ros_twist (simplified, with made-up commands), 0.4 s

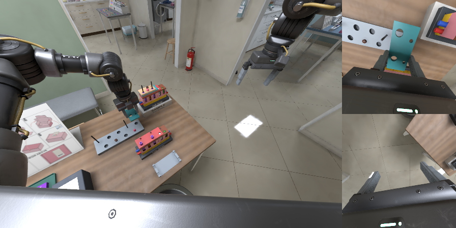R 560 -337 1154, 0 0 -100, 0 100 0, 110. L 525 244 951, 0 0 -100, 62 -79 0, 53. Base. Camera 126 3 1459, 62 3 -78, 4 -100 0

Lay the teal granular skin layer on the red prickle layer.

right_twist: {linear: {x: 0.000, y: 0.000, z: 0.000}, angular: {x: 0.00, y: 0.00, z: 0.00}}
right_gripper: {position: 0.110}
left_twist: {linear: {x: -0.103, y: -0.099, z: 0.025}, angular: {x: 0.01, y: -0.01, z: 1.30}}
left_gripper: {position: 0.043}
cmd_vel: {linear: {x: 0.000, y: 0.000}, angular: {z: 0.000}}
